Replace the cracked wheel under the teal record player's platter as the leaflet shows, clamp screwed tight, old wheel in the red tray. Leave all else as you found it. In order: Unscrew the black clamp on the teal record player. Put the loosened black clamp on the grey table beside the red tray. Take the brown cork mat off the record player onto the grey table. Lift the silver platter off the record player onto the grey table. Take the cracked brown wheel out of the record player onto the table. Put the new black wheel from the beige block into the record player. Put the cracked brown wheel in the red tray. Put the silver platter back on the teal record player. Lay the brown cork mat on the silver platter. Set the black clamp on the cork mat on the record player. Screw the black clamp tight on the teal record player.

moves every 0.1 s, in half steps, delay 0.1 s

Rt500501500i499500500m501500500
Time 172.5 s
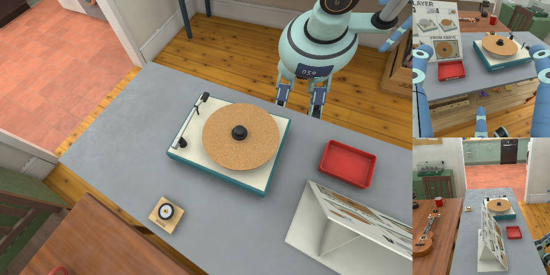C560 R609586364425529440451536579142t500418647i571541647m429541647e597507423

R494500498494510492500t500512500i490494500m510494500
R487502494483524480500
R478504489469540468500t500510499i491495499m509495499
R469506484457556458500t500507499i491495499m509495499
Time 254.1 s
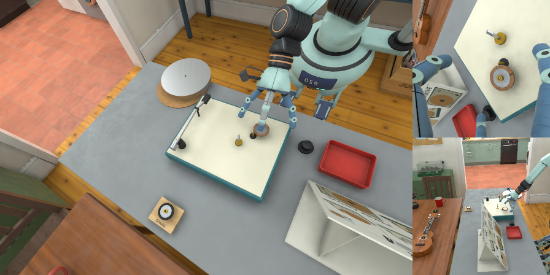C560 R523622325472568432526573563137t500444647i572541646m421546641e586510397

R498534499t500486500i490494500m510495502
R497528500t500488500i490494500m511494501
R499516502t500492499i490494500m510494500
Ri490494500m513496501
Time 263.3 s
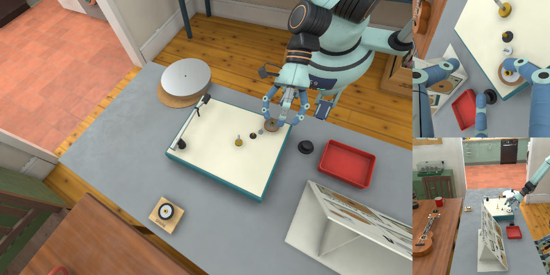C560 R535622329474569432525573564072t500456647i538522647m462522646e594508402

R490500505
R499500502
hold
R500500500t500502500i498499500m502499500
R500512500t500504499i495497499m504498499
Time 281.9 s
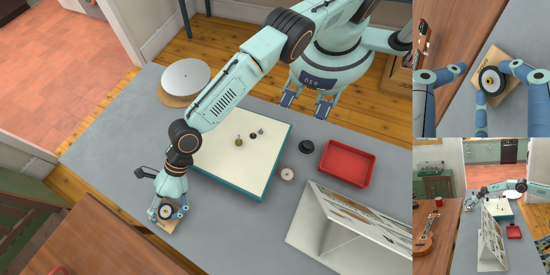C560 R447644269460568438536573557053t500468647i532518647m470517647e537580362

Rt500514494i478488491m521489491
Rt500509496m521491492
Rt500502500i482495494m519495494
Rt500487506i497507502m501504502
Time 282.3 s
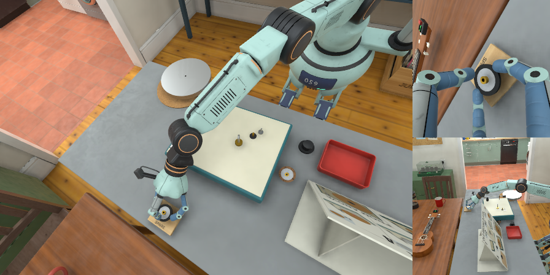C560 R447644269460568438536573557037t500482641i529510645m471509645e537580362

Rm501506503
Ri496508502m502506502
Rm505505501
Ri495502500m507505500
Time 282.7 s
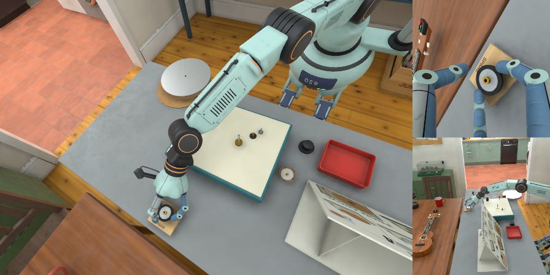C560 R447644269460568438536573557049t500470646i530517647m469514648e537580362

Ri494500499m507504499
Ri494499499m508502498
R500496500i493498499
R500488500i492498498m508500498
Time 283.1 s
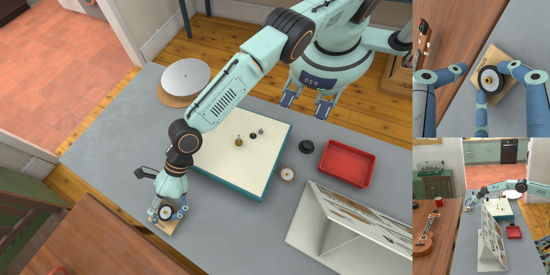C560 R447644269460568438536573557051t500469647i530518648m470518648e537580362

R500480500m508499498
R500478500i491497497m509498497
R500476500i491497497m509497497
R500474500i490497497m510496497
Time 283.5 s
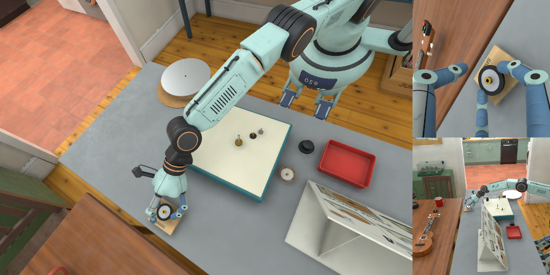C560 R447641269460568438536573557051t500469647i530518648m470519648e538578362

R502480501m510496497
Ri489497497m511496497
hold
Ri488497497m512496497
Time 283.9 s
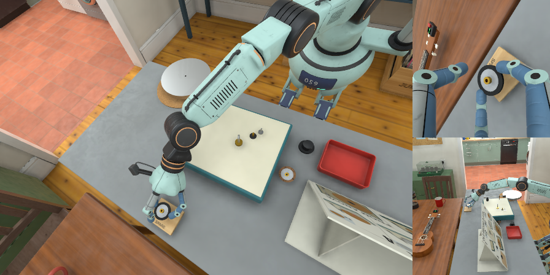C560 R447637269460568438536573557050t500469647i530516647m470517647e538576362

hold
R502488501i487498496m513497496
R505468504
R509444508i486497496m514497496
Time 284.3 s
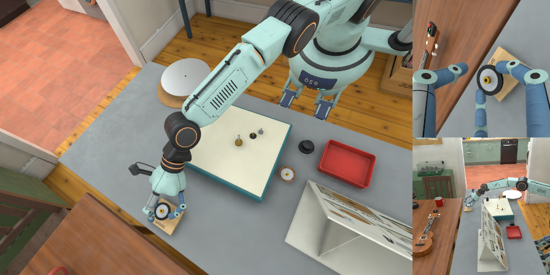C560 R447636269460568438536573557049t500469647i529516647m470516647e538575362

R512428510
R521422515m515497496
R533424523501498498500i485498496
R548432536
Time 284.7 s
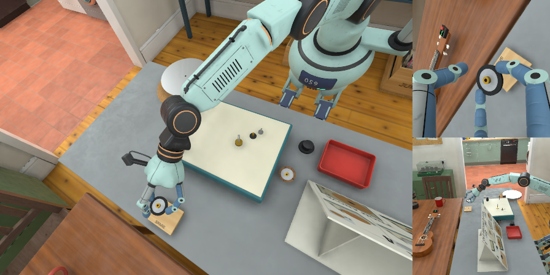C560 R450622272460568438536574557048t500469647i529516647m471515647e542563365

R560456546500496500500i484498496m516498496
R569474551500494500500
R572490554i483497496m517498496
R574500555500496497500m517498495
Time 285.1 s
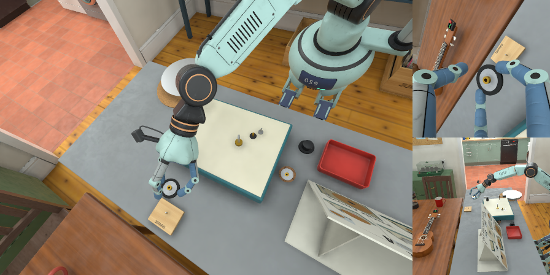C560 R462611281462567437534574558048t500469647i529516647m471515647e552542372

R575504557498494499500i483497495
R574502555500494500500i482498495m518498495
R575502557501494498500
R575504557501494498500i481497494m519498494
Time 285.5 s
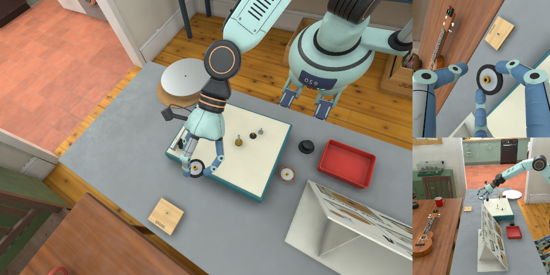C560 R478611293464566435532575558048t500469647i529516647m471515647e563527380

R572504557501494498500
R575504557498494499500
R575504557498494499500i480497494m520497494
R574502555501494498500
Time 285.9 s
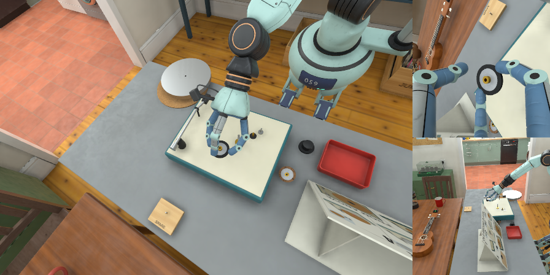C560 R494611305466566433530575559048t500469647i529516647m471516647e574518388

R574502555501494498500i480497493
R575504554500494500500i479497493
R575504554498494499500m521497493
R566510549
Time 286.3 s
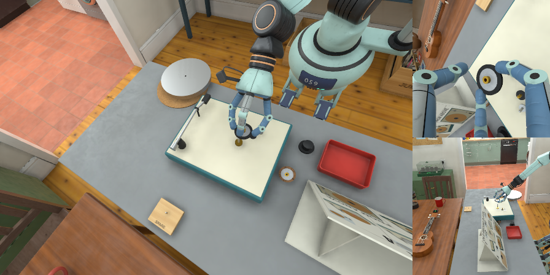C560 R510611317469566431528575559048t500469647i529515647m471516647e585511397

R557524541501496498500i479498493m522497493
R541538529501496498500i478498493
R520544514
R505546504i478497492m523497492
